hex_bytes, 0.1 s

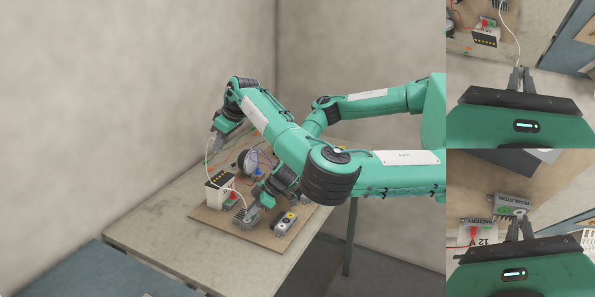R 39 828 1090, -63 78 0, 0 0 -100, 11. L -44 520 1025, -38 90 22, -52 -1 -86, 11. Base. Camera 1740, -3 46 89, 100 6 0

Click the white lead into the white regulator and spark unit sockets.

821800827800800800FFF800800800800800800FFF800800800
